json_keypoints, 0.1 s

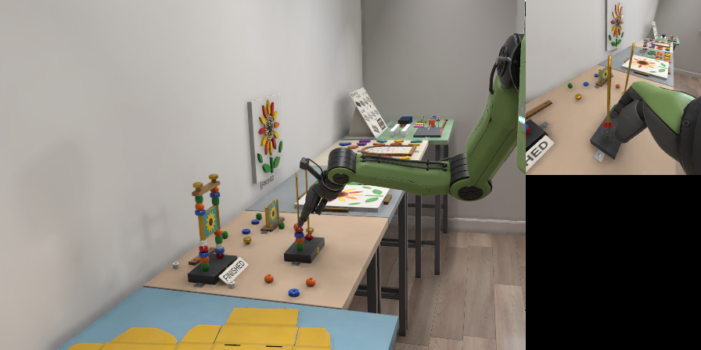R 525 -492 110, 49 0 -87, -1 -100 0, 13, tips 16 27 125, 15 65 126, 7 44 68, -10 42 60. Base. Camera 401 894 554, 15 -96 -22, -99 -14 -6
{"arm": {"points": [465.8, -491.8, 215.0, 524.6, -475.6, 110.3, 524.4, -508.5, 110.3], "thumb": [16.0, 26.7, 124.8], "index": [15.2, 64.9, 126.0], "middle": [6.7, 44.3, 67.9], "ring": [-10.1, 41.7, 59.8]}, "base": [0.0, 0.0, 0.000]}

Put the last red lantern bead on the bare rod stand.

{"arm": {"points": [443.4, -466.6, 248.4, 501.8, -450.7, 143.1, 500.3, -489.4, 143.5], "thumb": [16.1, 23.7, 124.9], "index": [15.2, 70.3, 126.0], "middle": [6.8, 44.3, 69.8], "ring": [-10.1, 40.7, 62.8]}}
